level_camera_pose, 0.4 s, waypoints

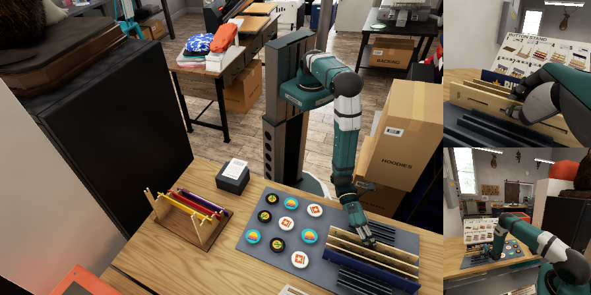R 398 914 439, 36 68 -64, -41 -50 -76, 2, tips 15 38 124, 24 57 125, 6 54 123. Base. Camera 1845, -9 68 73, 99 13 0
R600728360536568436459450424002t500500500i500500500m500500500 B500500500

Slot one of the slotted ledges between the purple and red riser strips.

R596722363535568436459449424000t501514495i498491497m500496498
